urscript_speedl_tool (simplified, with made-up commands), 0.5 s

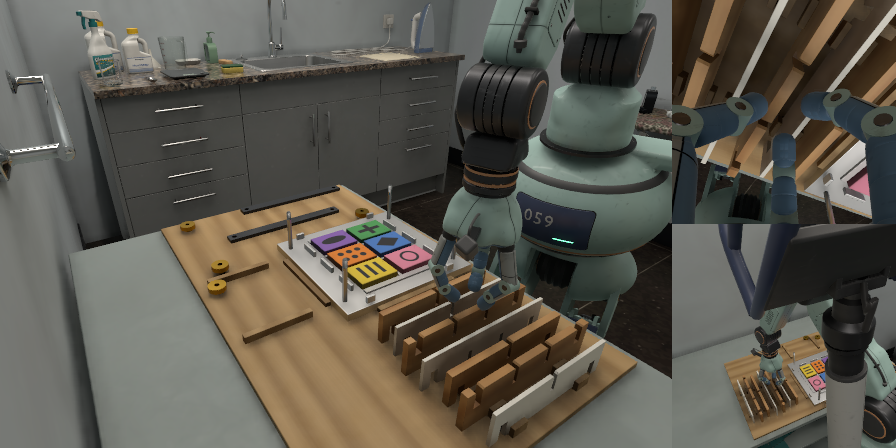R 179 352 477, 1 100 0, -53 0 85, 28, tips 0 -22 146, 19 11 146, -19 11 147. Base. Camera 446, 0 46 89, 100 1 0

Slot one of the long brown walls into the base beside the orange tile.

speedl(in_tool([0.003, 0.001, 0.044, 0.00, 0.04, -0.01]), a=5)
rq_move(205)
set_thumb([0.000, 0.000, 0.000])
set_index([0.000, 0.000, 0.000])
set_middle([0.000, 0.000, 0.000])
set_base([0.000, 0.000, 0.000])
